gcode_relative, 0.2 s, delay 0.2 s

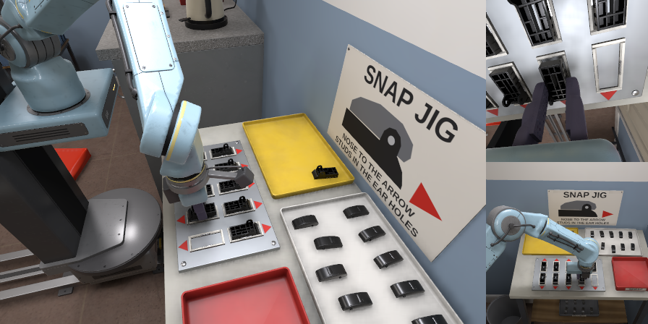R 417 -493 37, 9 0 -100, -1 -100 0, 21. Camera 431 -810 442, 16 72 -68, 97 -23 -2

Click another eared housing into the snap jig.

G91 G1 X-0.5 Y0.3 Z-8.1 A0.0 B0.0 C0.0 S0.0
